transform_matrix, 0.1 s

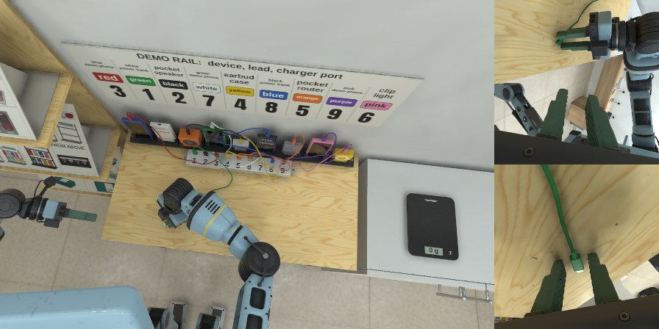R 454 41 15, -30 30 -90, -72 -70 1, 28. L 418 227 176, -1 -86 -51, 0 -51 86, 22. Base. Camera 343 -249 1123, 30 4 -95, 12 -99 0
right matrix: 0.628 -0.717 -0.303 0.454 -0.650 -0.697 0.304 0.041 -0.429 0.006 -0.903 0.015; gripper: 0.028
left matrix: 1.000 -0.002 -0.008 0.418 -0.008 -0.506 -0.863 0.227 -0.002 0.863 -0.506 0.176; gripper: 0.022
base: 0.000 0.000 0.000

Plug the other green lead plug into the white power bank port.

right matrix: 0.627 -0.718 -0.302 0.454 -0.651 -0.696 0.304 0.040 -0.428 0.006 -0.904 0.013
left matrix: 1.000 -0.002 -0.008 0.418 -0.008 -0.506 -0.863 0.227 -0.002 0.863 -0.506 0.175
